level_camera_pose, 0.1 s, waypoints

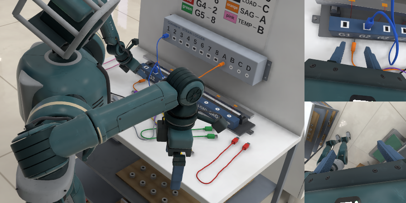R 104 679 749, 0 100 0, 5 0 -100, 110. L 34 1037 1737, 53 76 38, 59 0 -81, 50. Base. Camera 1090, 5 56 82, 100 -8 0
R526670437500600500505500400110 L508759684553576538559500419050 B500500500

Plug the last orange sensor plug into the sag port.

L509763685553576538558499419026
